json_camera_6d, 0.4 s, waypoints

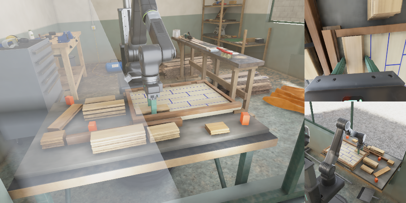R 0 31 817, 5 90 44, -21 -42 88, 59. Base. Camera 1226, -5 -90 -43
{"arm": {"position": [0.000, 0.031, 0.817], "rotation": [-0.975, 0.140, -0.171, -0.214, -0.418, 0.883], "gripper": 0.059}, "base": [0.000, 0.000, 0.000]}

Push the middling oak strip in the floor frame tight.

{"arm": {"position": [-0.001, 0.019, 0.812], "rotation": [-0.976, 0.133, -0.174, -0.209, -0.335, 0.919], "gripper": 0.059}, "base": [0.000, 0.000, 0.000]}
